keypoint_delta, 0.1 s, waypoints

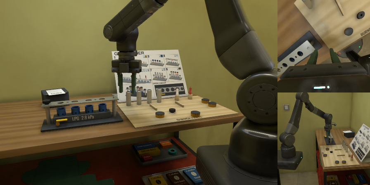R -49 195 832, -1 100 0, 97 1 -24, 41. Base. Camera 325, 0 24 97, 100 1 0

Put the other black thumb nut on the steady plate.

R640520551499500475501500521 B500500500
